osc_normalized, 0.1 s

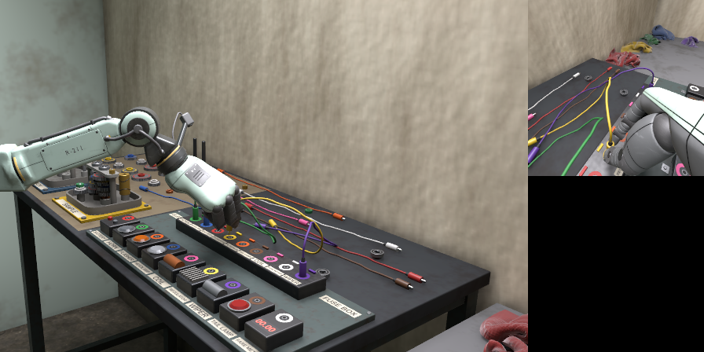R 321 -362 80, 52 -4 -85, -25 -96 -11, 0, tips 19 42 149, 22 68 151, 8 54 76, -13 52 68. Base. Camera -654 -830 476, 89 36 -27, 38 -93 2

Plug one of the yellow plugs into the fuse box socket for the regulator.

[0.000, 0.000, 0.000, 0.000, 0.000, 0.000, 1.00, 0.000, -0.006, 0.003, 0.000, 0.000, 0.000, 0.000, -0.003, 0.010, 0.000, -0.004, 0.007, 0.000, 0.000, 0.000]
